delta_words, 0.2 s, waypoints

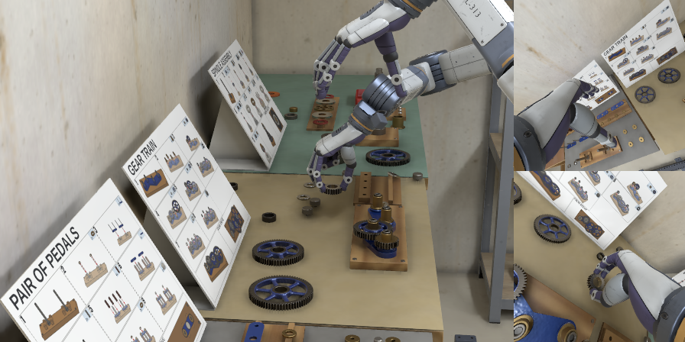R 151 639 1719, 0 100 1, -100 0 4, 29, tips 15 25 124, 24 69 125, 6 69 125, -10 42 57, -22 41 52. L 151 310 1244, 0 100 0, 99 0 -14, 96, tips 15 12 123, 21 -106 124, 4 -106 125, -13 -107 122, -28 -104 102. Base. Camera 727, -1 33 94, 100 2 0

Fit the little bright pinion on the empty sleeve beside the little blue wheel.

R right 44 up 11 near 33 tipaway 0 close 15t503520494i499488497m500491497r499500500l500500500 L down 1 B500500500
